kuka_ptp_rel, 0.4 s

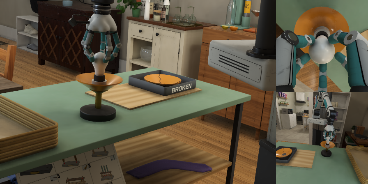R joints -45 43 83 0 54 108, 494 443 216, 0 0 -100, 45 -89 0, 56, tips 0 -36 146, 34 -13 146, 23 28 146, -19 30 147, -34 -9 146. Torso joints 796. Camera -991 922 554, 88 -37 -28, -37 -93 7

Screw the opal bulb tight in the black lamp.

PTP_REL {A1 0.00, A2 -8.24, A3 3.31, A4 -0.01, A5 4.91, A6 0.02}
GRIP(88.6)
SET_thumb({thumb_x 0.0, thumb_y -14.8, thumb_z 0.1})
SET_index({index_x 14.8, index_y -3.1, index_z 0.1})
SET_middle({middle_x 7.3, middle_y 13.5, middle_z 0.1})
SET_ring({ring_x -11.0, ring_y 10.7, ring_z 0.1})
SET_little({little_x -14.3, little_y -6.6, little_z 0.1})
